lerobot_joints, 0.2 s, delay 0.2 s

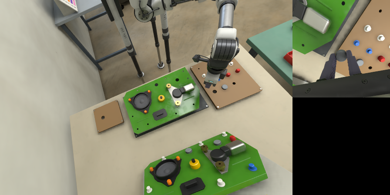R joints -64 101 88 102 79 90 99, 733 111 89, 1 0 -100, -69 73 -1, 25. Torso joints 628. Base. Camera 964 -179 705, -44 -2 -90, 37 91 -20
{"j1.pos": -64.4, "j2.pos": 100.5, "j3.pos": 87.8, "j4.pos": 101.7, "j5.pos": 79.3, "j6.pos": 89.6, "j7.pos": 99.1, "grip.pos": 23, "t1.pos": 627.8, "forward.pos": 0.0, "left.pos": 0.0, "turn_left.pos": 0.0}

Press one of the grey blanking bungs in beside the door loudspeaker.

{"j1.pos": -62.6, "j2.pos": 103.3, "j3.pos": 84.3, "j4.pos": 113.9, "j5.pos": 75.4, "j6.pos": 89.4, "j7.pos": 84.6, "grip.pos": 0, "t1.pos": 627.8, "forward.pos": 0.0, "left.pos": 0.0, "turn_left.pos": 0.0}
